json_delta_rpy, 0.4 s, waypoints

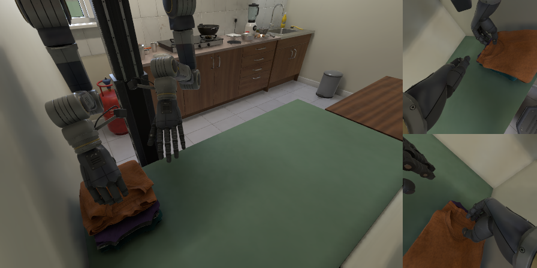R 451 -209 929, -7 4 -100, 100 8 -6, 26, tips 15 26 124, 21 67 125, 4 68 125, -12 67 122, -27 70 109. L 377 -28 962, 0 0 -100, -90 44 0, 30, tips 56 -104 74, 26 -143 97, 5 -154 102, -17 -145 97, -40 -121 88. Base. Camera 838 -180 1354, -67 42 -61, 54 84 -2

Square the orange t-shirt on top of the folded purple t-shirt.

{"right": {"position": {"x": 6.0, "y": 4.0, "z": -27.3}, "rotation": {"roll": 0.3, "pitch": -0.6, "yaw": -0.3}, "grip": 0.22, "thumb": {"thumb_x": -1.0, "thumb_y": 1.5, "thumb_z": -0.4}, "index": {"index_x": 0.0, "index_y": -0.6, "index_z": -0.5}, "middle": {"middle_x": 0.1, "middle_y": -1.2, "middle_z": 0.0}, "ring": {"ring_x": 0.0, "ring_y": -0.2, "ring_z": 0.0}, "little": {"little_x": 0.2, "little_y": -0.2, "little_z": 0.0}}, "left": {"position": {"x": -0.3, "y": -0.1, "z": 0.0}, "thumb": {"thumb_x": 0.0, "thumb_y": 0.1, "thumb_z": 0.1}, "index": {"index_x": -0.1, "index_y": 0.0, "index_z": 0.0}, "middle": {"middle_x": -0.5, "middle_y": 0.6, "middle_z": -0.4}, "ring": {"ring_x": -0.4, "ring_y": 0.3, "ring_z": -0.2}, "little": {"little_x": -0.5, "little_y": -1.9, "little_z": -2.6}}}
